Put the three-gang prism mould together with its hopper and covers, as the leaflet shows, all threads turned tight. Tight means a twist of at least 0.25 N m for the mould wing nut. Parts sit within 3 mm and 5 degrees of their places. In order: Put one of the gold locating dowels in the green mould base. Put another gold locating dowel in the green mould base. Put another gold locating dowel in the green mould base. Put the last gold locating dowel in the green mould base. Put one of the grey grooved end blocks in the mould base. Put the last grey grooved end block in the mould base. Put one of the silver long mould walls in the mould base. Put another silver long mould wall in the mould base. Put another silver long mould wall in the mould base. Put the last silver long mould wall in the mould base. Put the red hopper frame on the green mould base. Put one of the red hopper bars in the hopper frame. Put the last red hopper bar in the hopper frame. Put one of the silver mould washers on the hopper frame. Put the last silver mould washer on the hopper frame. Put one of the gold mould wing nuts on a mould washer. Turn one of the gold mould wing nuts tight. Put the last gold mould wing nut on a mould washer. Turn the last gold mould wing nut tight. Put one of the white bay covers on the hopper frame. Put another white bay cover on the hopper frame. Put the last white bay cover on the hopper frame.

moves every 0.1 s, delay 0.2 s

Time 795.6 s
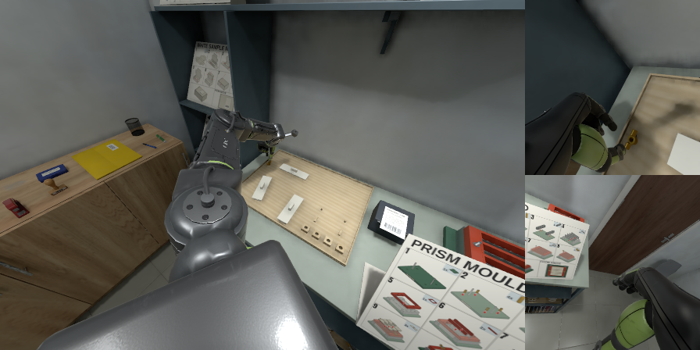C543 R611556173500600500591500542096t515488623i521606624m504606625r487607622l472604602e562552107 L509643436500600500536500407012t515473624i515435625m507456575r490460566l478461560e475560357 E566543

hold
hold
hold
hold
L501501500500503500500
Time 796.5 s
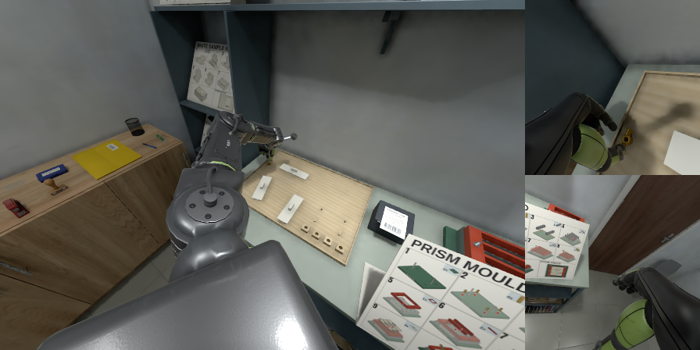C543 R611556173500600500591500542096t515488623i521606624m504606625r487607622l472604602e562552107 L510646436501600500529500404012t515473624i515435625m507456575r490460566l478461560e476561357 E566543

L500513499
L501507499
hold
hold
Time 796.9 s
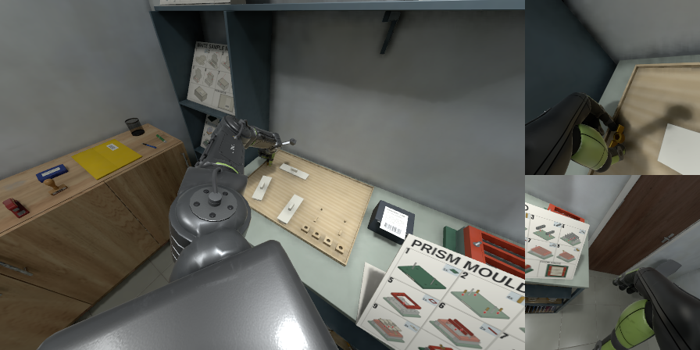C543 R611556173500600500591500542096t515488623i521606624m504606625r487607622l472604602e562552107 L510652436502600500527500404012t515473624i515435625m507456575r490460566l478461560e479564357 E566543

hold
L499499499500501500500
L499500499500502500500
L499500499500502500500
hold
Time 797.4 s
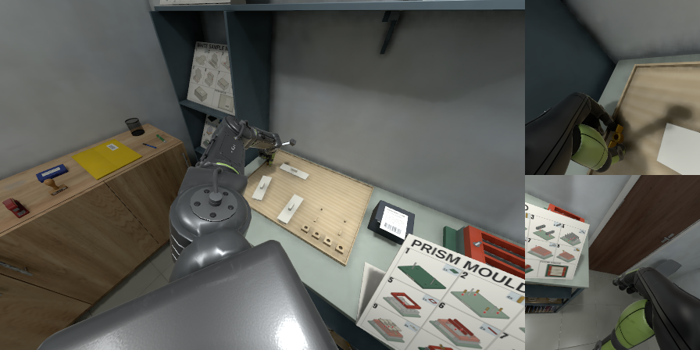C543 R611556173500600500591500542096t515488623i521606624m504606625r487607622l472604602e562552107 L510652436502600500525500403012t515473624i515435625m507456575r490460566l478461560e479564357 E566543

L500500499
Li499499500
hold
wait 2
Lt500496500i501505500
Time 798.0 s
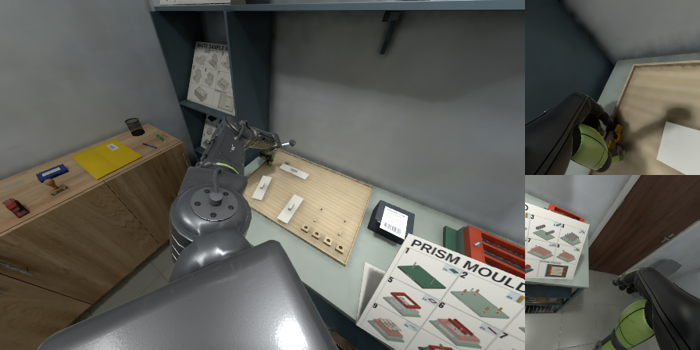C543 R611556173500600500591500542096t515488623i521606624m504606625r487607622l472604602e562552107 L510652436502600500524500403012t515473624i515435625m507456575r490460566l478461560e479564357 E566543

hold
Lt500496500i501506500
Lt500497500i501506500
Lt500497501i501506500
L500500499t500499500i501507499
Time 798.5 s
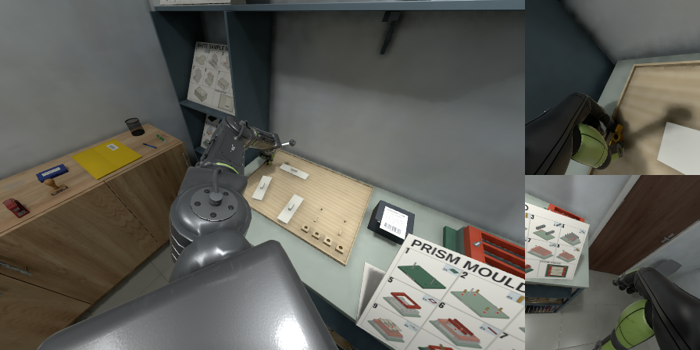C543 R611556173500600500591500542096t515488623i521606624m504606625r487607622l472604602e562552107 L510652437502600500524500403006t515468624i516439626m507456575r490460566l478461560e479564357 E566543

Lt500497499m500500499
L500500499t501493497i501509497m500500497r500500498l501500498
Lt501488496i501512495r500500497
Lm500500497r500500497l501500497
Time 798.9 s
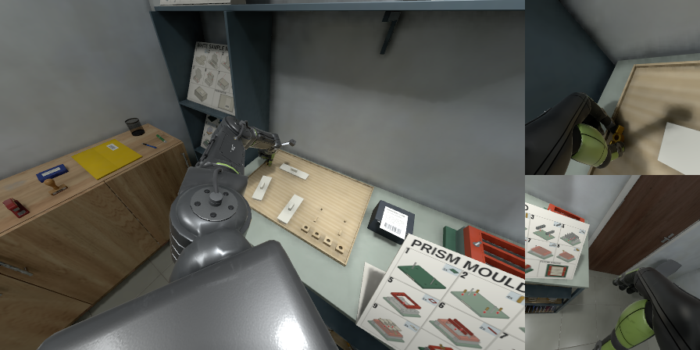C543 R611556173500600500591500542096t515488623i521606624m504606625r487607622l472604602e562552107 L510652437502600500524500403004t515468624i516442626m507456573r490460566l479461559e479564357 E566543

Lt501487496i502511496m500500497r500500497
Lt502488497m500500497r500500497l501500497
Lm500500497r500500497
hold
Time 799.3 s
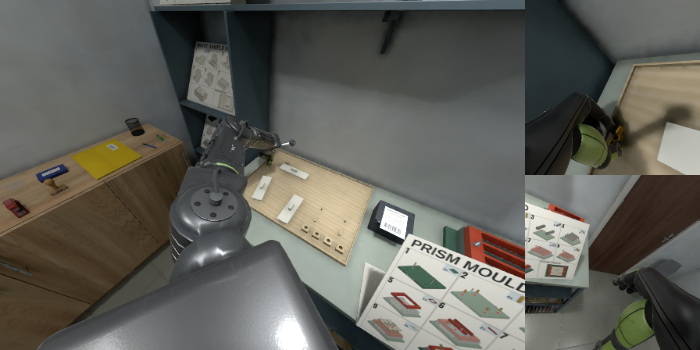C543 R611556173500600500591500542096t515488623i521606624m504606625r487607622l472604602e562552107 L510652437502600500524500403003t514467624i516442625m507456569r490460561l479461555e479564357 E566543

Lm500500497r500499497l500500498
L500498499
L500496499m500500497r500499497l500499498
L499493500
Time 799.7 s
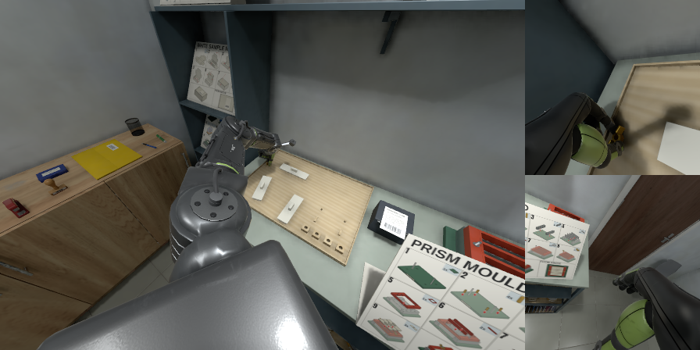C543 R611556173500600500591500542096t515488623i521606624m504606625r487607622l472604602e562552107 L510652436502600500524500403003t515467624i516442625m507456566r490459558l479461553e479564357 E566543

L499491499m500499497r500499498l500499499
L500486498
L502479498
L508474492500498500500r499498499l500499499
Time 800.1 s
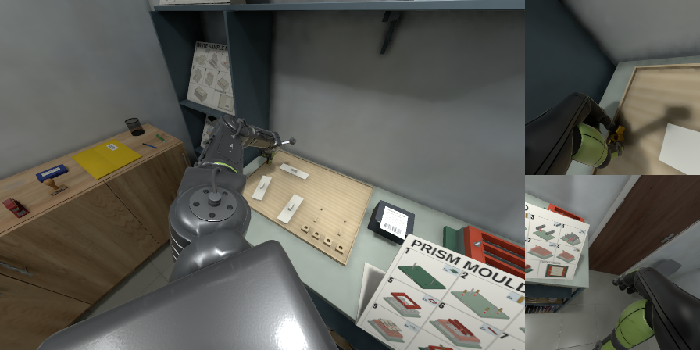C543 R611556173500600500591500542096t515488623i521606624m504606625r487607622l472604602e562552107 L510647436502600500524500403004t515467624i516442625m507455563r490458556l479459552e476562357 E566543

L519472483500495500500
L529474476500492500500
L535479471500491501500
L538482469500491501500
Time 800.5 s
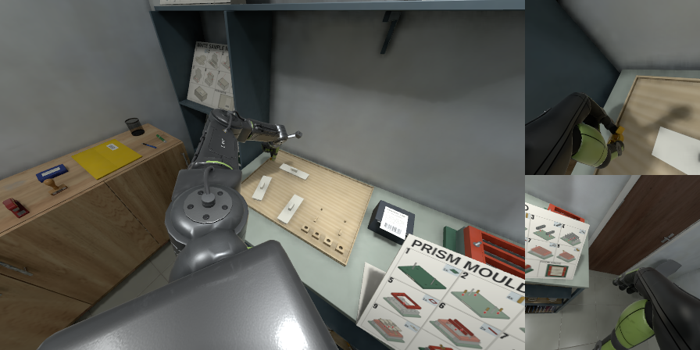C543 R612556173500600500591500542096t515488623i521606624m504606625r487607622l472604602e562552107 L520636429501600500533500406004t515467624i516442625m507455563r490457556l478458551e474558357 E566543

L538483469500490500500e521494502
L538483469500490500500e525493501
L538483468499491500500
L538484468499491500500
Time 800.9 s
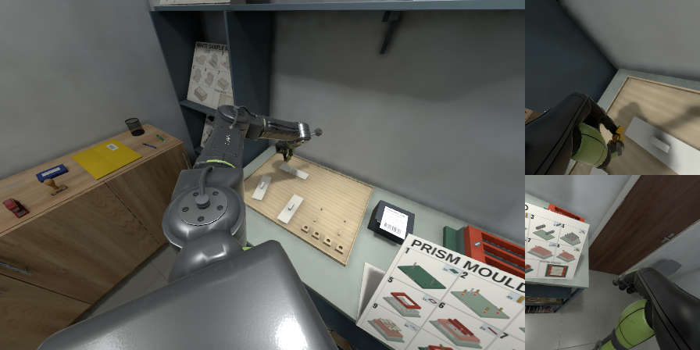C543 R611556173500600500591500542096t515488623i521606624m504606625r487607622l472604602e562552107 L536629415501600501546500411004t515467624i516442625m507455563r490457556l478458551e482556358 E566543

L537484469500491501500t503488497
L537483469500490501500
L537482469499490500500e536495494
L535486470499491500500e537495492
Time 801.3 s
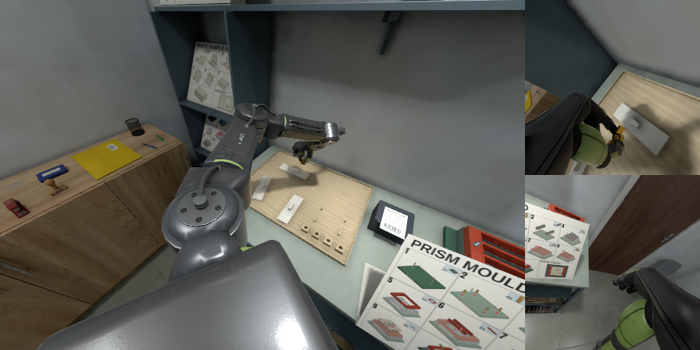C543 R611556173500600500591500542096t515488623i521606624m504606625r487607622l472604602e562552107 L551623403500600501557500418004t515467624i516442625m507455563r490457556l478458551e495555357 E566543

L533494472500492500500e537499490
L525503479500494500500
L512511489499497500500
L502512497
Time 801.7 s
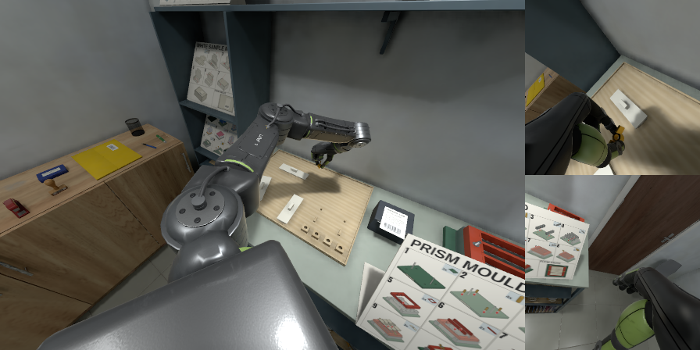C543 R611556173500600500591500542096t515488623i521606624m504606625r487607622l472604602e561552107 L565620392500600500566500425004t516467624i516442625m507455563r490457556l478458551e510554354 E566543

hold
L498501500
hold
hold
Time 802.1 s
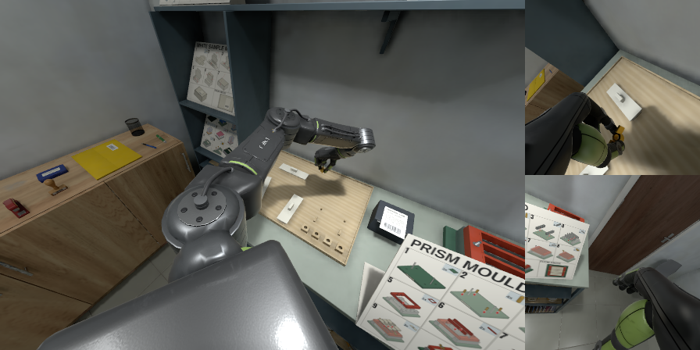C543 R611556173500600500591500542096t515488623i521606624m504606625r487607622l472604602e562552107 L566624391500600499567500426004t516467624i516442625m507455563r490457556l478458551e512556353 E566543

B501499497
B505496487
B509491472
B513486458
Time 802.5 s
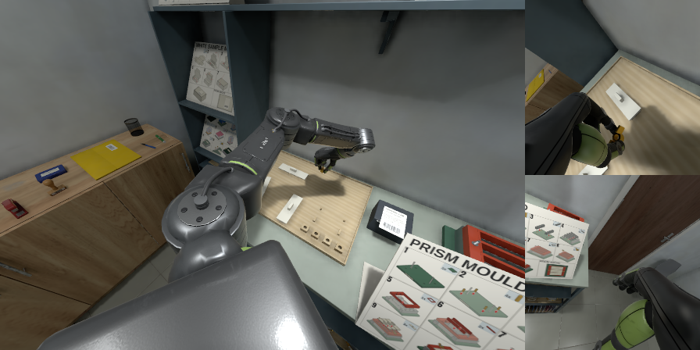C543 R611555173500600500591500542096t515488623i521606624m504606625r487607622l472604602e563552107 L566624391500600499567499426004t516467624i516442625m507455563r490457556l478458551e512556353 E566543

L503498497 B517482447
B521480438
B523478432
B523476429
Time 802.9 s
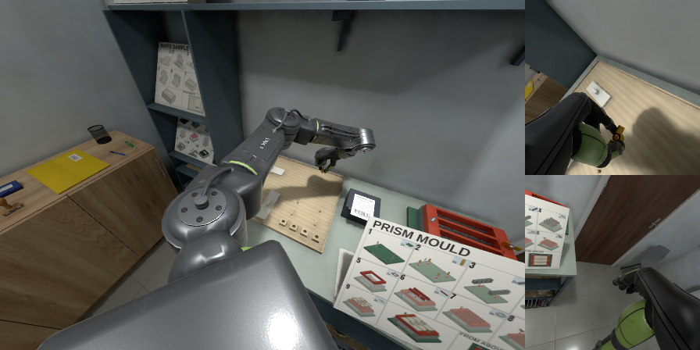C543 R612556173500600500591500541096t515488623i521606624m504606625r487607622l472604602e563552109 L566624391500600499567499426004t516467624i516442625m507455563r490457556l478458551e507556354 E566543

B523476429
B522477431
B520479438
B517482447
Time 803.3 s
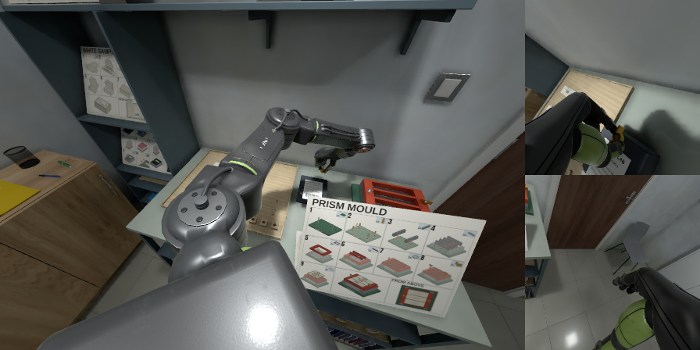C543 R611556173500600500591500542096t515488623i521606624m504606625r487607622l472604602e561552107 L566624391500600499567500426004t516467624i516442625m507455563r490457556l478458551e511556353 E566543

Lt502487496i502510497 B513486458
B509491470
B505495485
hold
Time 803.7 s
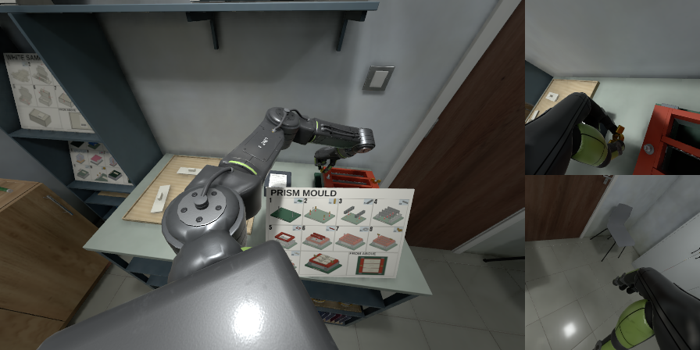C543 R611556173500600500591500542096t515488623i521606624m504606625r487607622l472604602e561552108 L565624391500600500567500426003t516466624i517441626m507455563r490457556l478458551e509556354 E566543

hold
hold
hold
hold
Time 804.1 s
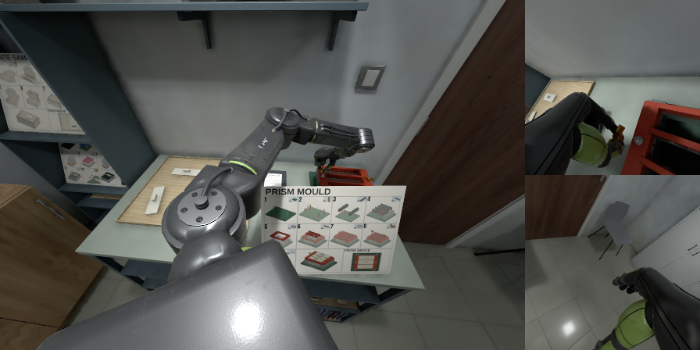C543 R611555173500600500591500542096t515488623i521606624m504606625r487607622l472604602e562552107 L566624391500600499567499426003t516466624i517441626m507455563r490457556l478458551e512556353 E566543

L506503501501500501500
L510507503502500503500
L509510503
L505509502501500501500
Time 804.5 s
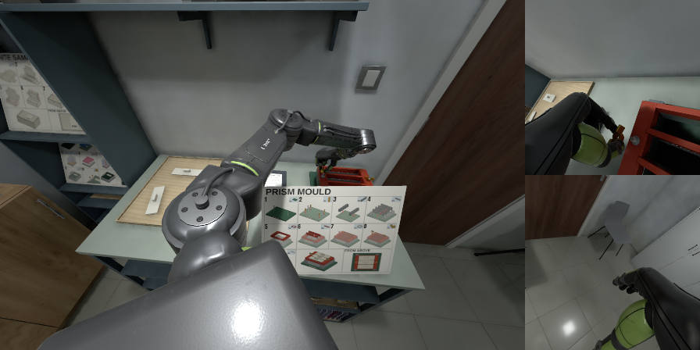C543 R611556173500600500591500542096t515488623i521606624m504606625r487607622l472604602e562552107 L569626392497600501567502426003t516466624i517441626m507455563r490457556l478458551e516557351 E566543

L501505501
hold
hold
hold
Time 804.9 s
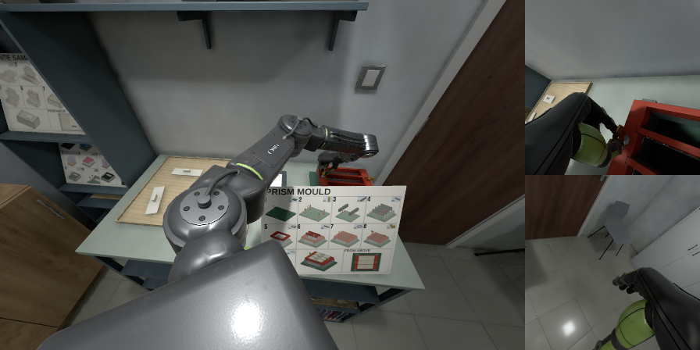C543 R611556173500600500591500542096t515488623i521606624m504606625r487607622l472604602e561552107 L570628393497600501567503426003t516466624i517441626m507455563r490457556l478458551e518559349 E566543

hold
L499500500
L499501500
hold
L499500500
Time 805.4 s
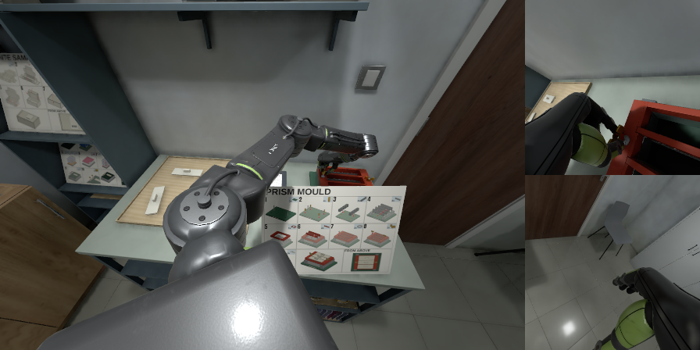C543 R611556173500600500591500542096t515488623i521606624m504606625r487607622l472604602e561552107 L570629393497600501567503426003t516466624i517441626m507455563r490457556l478458551e519559349 E566543

L499500499
L499500499
hold
L499500500
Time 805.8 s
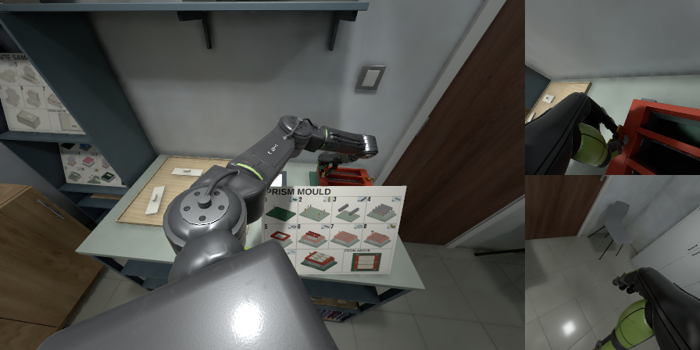C543 R611556173500600500591500542096t515488623i521606624m504606625r487607622l472604602e561552107 L570629393497600501567503426003t516466624i517441626m507455563r490457556l478458551e519560349 E566543

hold
hold
L499500500
L499501500
L499503500
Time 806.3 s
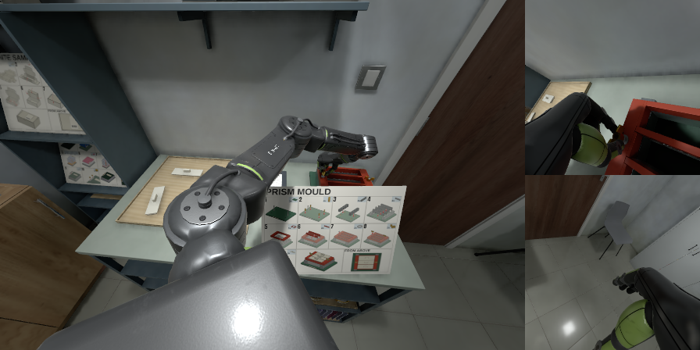C543 R611556173500600500591500542096t515488623i521606624m504606625r487607622l472604602e561552107 L570630393497600501567503426003t516466624i517441626m507455563r490457556l478458551e519560349 E566543

L499504499
L499504499
L499504500
hold
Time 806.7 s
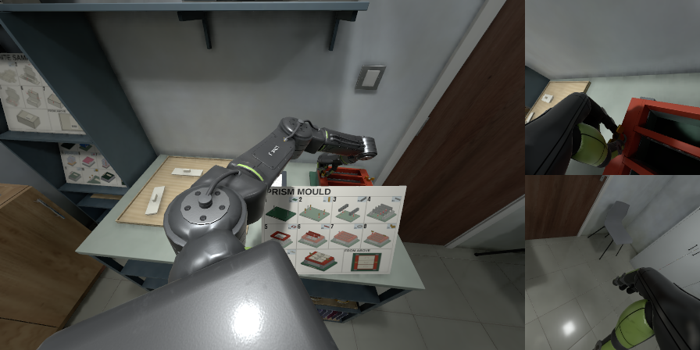C543 R611556173500600500591500542096t515488623i521606624m504606625r487607622l472604602e561552107 L570631393497600501567503426003t516466624i517441626m507455563r490457556l478458551e519561349 E566543

L499499500t504489496i501512496
L499499500
hold
hold
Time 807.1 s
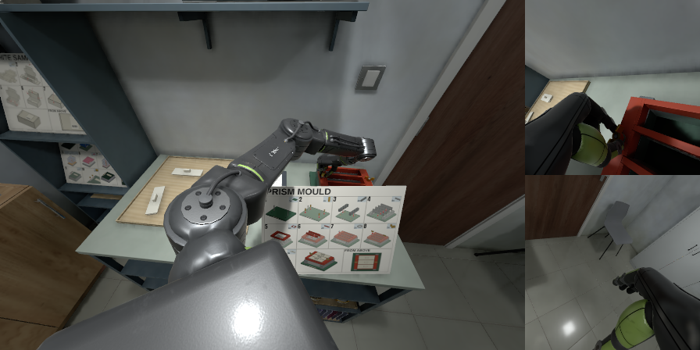C543 R611556173500600500591500542096t515488623i521606624m504606625r487607622l472604602e562552107 L570632393497600501567503426003t516466624i516441626m507455563r490457556l478458551e519561349 E566543

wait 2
Lt502492497i501509497
Lt500497499i500503499
Lt500501500i500499500
Lt501503500i500497500
Lt501505500i500495500
Lt500517500i500482499m500501505r500502504l500501504
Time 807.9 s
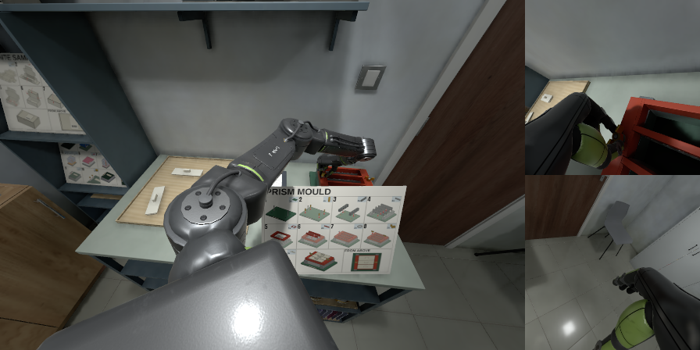C543 R611556173500600500591500542096t515488623i521606624m504606625r487607622l472604602e562552107 L570632393497600501567503426006t516468624i516439626m507455563r490457556l478458551e519561349 E566543

Lt499513500i499485499m500501504l500501503
Lt499509500m500502507r500502507l501502506
Li499498500m499501507r500500504l501500503
Lr500500504l500500503
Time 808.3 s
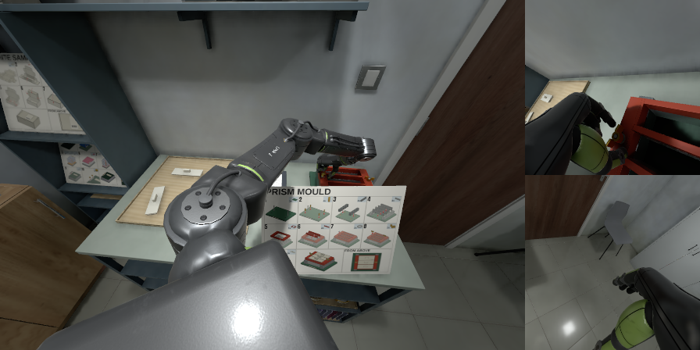C543 R611556173500600500591500542096t515488623i521606624m504606625r487607622l472604602e561552107 L570632393497600501567503426027t515482624i515423625m507456568r490459560l478460555e519561349 E566543

L499498499i500501500m500499503l500500502
L503495497499500499500m500499502r500500502l501501502
L508492497498500497500m500500501l501500501
L515494499r500501501l501500501
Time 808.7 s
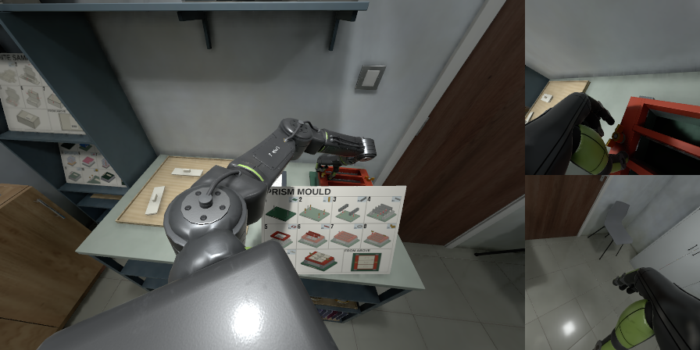C543 R611556173500600500591500542096t515488623i521606624m504606625r487607622l472604602e561552107 L570632393497600501567503426028t515483624i515423625m506456573r490459564l478460558e519561349 E566543

L519497501499501499500r500501501l500500501
L519500494
L515500484500501500500
L505499478501502500500i501504500
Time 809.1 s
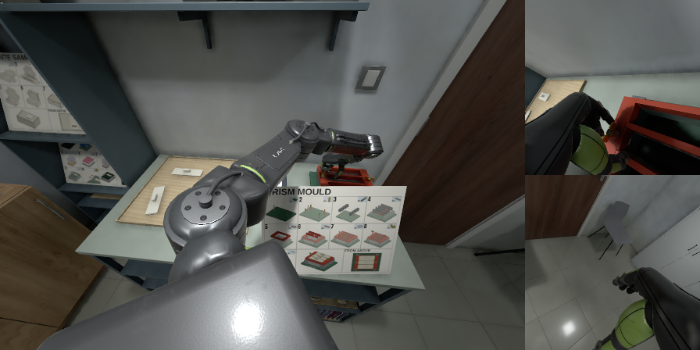C543 R611556173500600500591500542096t515488623i521606624m504606625r487607622l472604602e562552107 L577630392499600499567500425029t515483624i514421625m506457574r490460566l479461560e527562345 E566543

L495499477i501505500
L483499484500501499500i500506500
L476499492499501500500i500505500
L476499505i499502500
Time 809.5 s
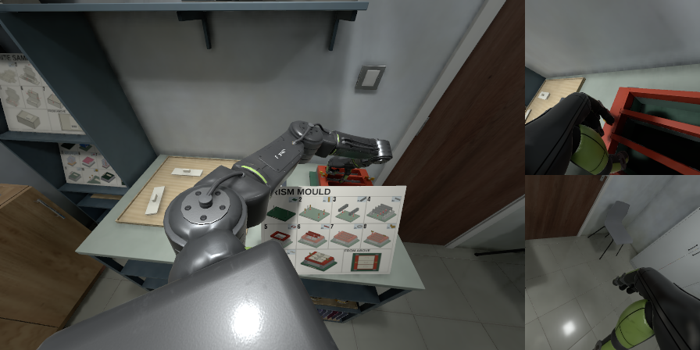C543 R611556173500600500591500542096t515488623i521606624m504606625r487607622l472604602e561552107 L577630383500600500565500424028t515483624i516424625m506457574r490460566l478461560e521561348 E566543

L481499515500501500500e487495507
L491500522i499496500
L502500524i499494500
L513501518500501500500i499492501
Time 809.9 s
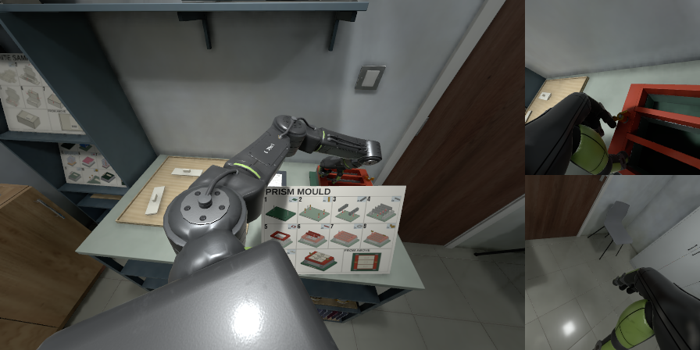C543 R611556173500600500591500542096t515488623i521606624m504606625r487607622l472604602e561552107 L570630386499600500563500423024t515483624i516430625m506457574r490460566l478461560e515560351 E566543

L520500509i499493501
L521500496500501500500
L517499485500501500500
L508499477500502500500i501504500
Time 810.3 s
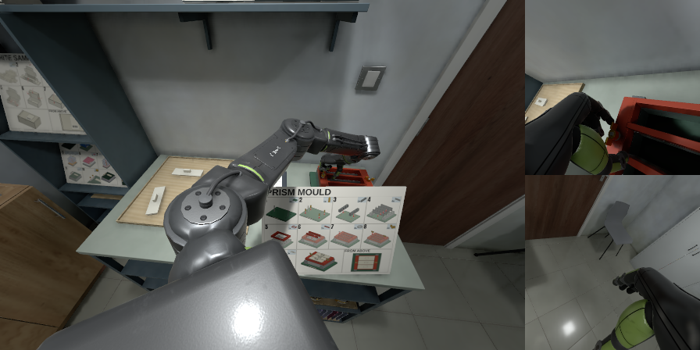C543 R611556173500600500591500542096t515488623i521606624m504606625r487607622l472604602e561552107 L577631392499600499563500422030t515483624i514418626m506457574r490460566l478461560e524562346 E566543

L496499475500502499500i501506499
L484499482i501507499
L477499491500501500500i500507499
L476499503i500504500e480493510
